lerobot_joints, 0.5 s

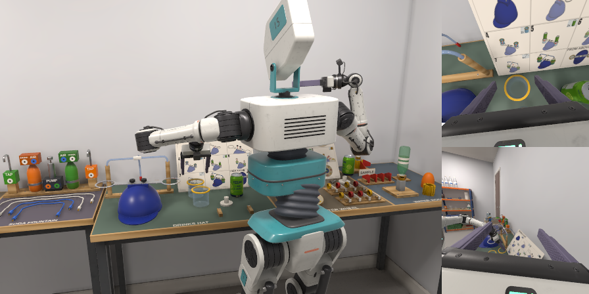R joints 27 47 41 133 -67 83 4, 350 -234 552, 58 81 -7, 81 -58 -7, 128. L joints 71 54 -84 114 -129 67 54, 535 206 135, 50 -10 -86, -19 -98 0, 106. Torso joints 384. Base. Camera -1049 713 693, 89 -37 -26, -38 -92 -1
{"right_j1.pos": 27.4, "right_j2.pos": 46.7, "right_j3.pos": 41.4, "right_j4.pos": 132.7, "right_j5.pos": -67.2, "right_j6.pos": 82.7, "right_j7.pos": 4.3, "right_grip.pos": 100, "left_j1.pos": 70.5, "left_j2.pos": 53.8, "left_j3.pos": -83.6, "left_j4.pos": 113.6, "left_j5.pos": -128.7, "left_j6.pos": 66.7, "left_j7.pos": 54.4, "left_grip.pos": 83, "t1.pos": 383.5, "forward.pos": 0.0, "left.pos": 0.0, "turn_left.pos": 0.0}

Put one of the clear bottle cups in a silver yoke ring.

{"right_j1.pos": 27.4, "right_j2.pos": 46.7, "right_j3.pos": 41.4, "right_j4.pos": 132.7, "right_j5.pos": -67.2, "right_j6.pos": 82.7, "right_j7.pos": 4.4, "right_grip.pos": 100, "left_j1.pos": 69.3, "left_j2.pos": 53.2, "left_j3.pos": -83.7, "left_j4.pos": 113.5, "left_j5.pos": -130.9, "left_j6.pos": 66.6, "left_j7.pos": 57.1, "left_grip.pos": 83, "t1.pos": 383.4, "forward.pos": 0.1, "left.pos": 0.1, "turn_left.pos": 0.0}
